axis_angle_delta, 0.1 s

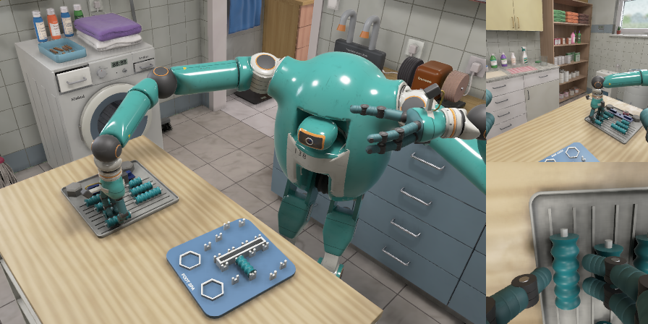R 559 -438 37, -3 -7 -100, -35 -93 7, 27, tips 0 -23 146, 12 21 146, -12 21 146. L 444 175 453, 46 -88 -7, -89 -46 -3, 126, tips 0 75 145, 12 -74 147, -12 -74 147. Base. Camera 1205 297 855, -73 -38 -56, -47 88 3

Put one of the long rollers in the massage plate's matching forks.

right position: 0.0 0.0 -0.4; rotation: 0.00 -0.99 0.16 0.1; gripper: 2.7; index: 0.0 0.1 0.0; middle: 0.0 0.1 0.0
left position: 0.0 0.0 0.0
base: 0.0 0.0 0.0
